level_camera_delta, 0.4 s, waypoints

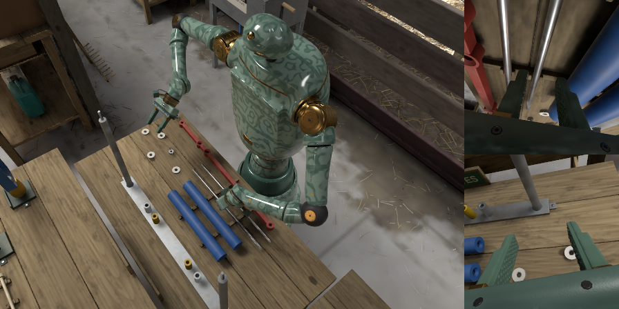R -334 1206 1034, -56 63 -54, -69 1 72, 60. L -31 1369 758, -30 87 40, -80 0 -60, 34. Base. Camera 1443, 0 81 59, 100 -1 0

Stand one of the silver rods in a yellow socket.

R500500500 L502554501501498499500 B500500500
